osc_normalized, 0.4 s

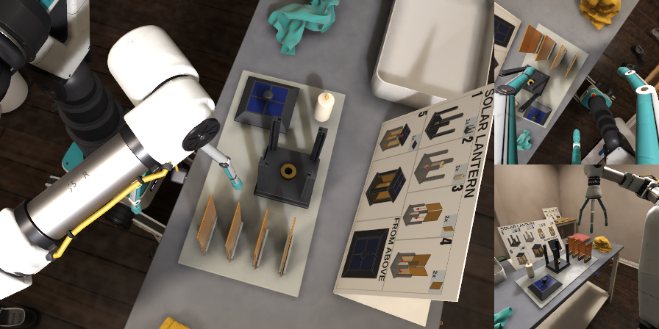R 423 -186 276, 0 0 -100, -99 -14 0, 175, tips 0 -96 200, 83 48 200, -83 48 200. Camera 644 -431 1027, -15 36 -92, 91 40 1

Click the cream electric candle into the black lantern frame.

[0.084, 0.169, -0.022, 0.000, 0.000, 0.000, -0.76, 0.000, 0.089, 0.001, -0.076, -0.047, 0.001, 0.076, -0.047, 0.001]
